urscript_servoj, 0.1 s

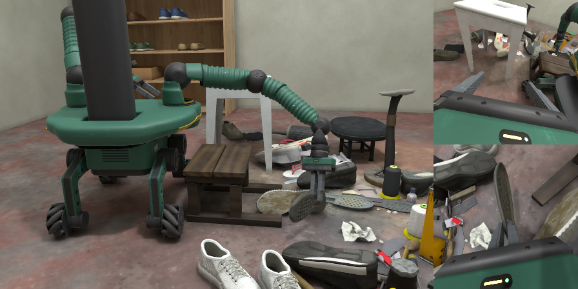R joints 76 92 -53 57 37 50 -73, -144 -716 110, -44 9 -89, 54 82 -18, 11. L joints 30 34 33 116 52 50 47, 448 3 391, 0 -82 -58, -100 1 -1, 110. Torso joints 30. Base. Camera -1319 -466 687, 95 8 -30, 8 -100 -3
servoj([1.3258, 1.6039, -0.9168, 0.9913, 0.6503, 0.8801, -1.2719]) # right
rq_move(229) # right
servoj([0.5315, 0.6019, 0.5749, 2.0311, 0.9075, 0.8653, 0.8149]) # left
rq_move(0) # left
set_torso([0.030])
set_base([0.000, 0.000, 0.0000])

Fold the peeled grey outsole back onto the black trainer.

servoj([1.3393, 1.6063, -0.9254, 0.9602, 0.6677, 0.9747, -1.1306]) # right
rq_move(233) # right
set_base([0.000, 0.000, 0.0001])
